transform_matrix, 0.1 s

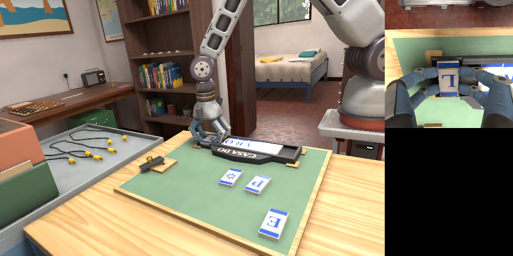R 569 -430 19, 0 0 -100, 0 100 0, 32, tips 18 -25 130, 18 23 130, -18 23 130, -18 -24 130. Base. Camera 1200 -4 369, -73 -58 -36, -58 81 -12
matrix: -1.000 -0.001 -0.001 0.569 -0.001 1.000 0.002 -0.430 0.001 0.002 -1.000 0.019; gripper: 0.032; thumb: 0.018 -0.025 0.130; index: 0.018 0.023 0.130; middle: -0.018 0.023 0.130; ring: -0.018 -0.024 0.130
base: 0.000 0.000 0.000

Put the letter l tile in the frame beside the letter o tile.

matrix: -1.000 -0.001 0.000 0.569 -0.001 1.000 0.001 -0.430 0.000 0.001 -1.000 0.017; index: 0.018 0.023 0.129; ring: -0.018 -0.024 0.131
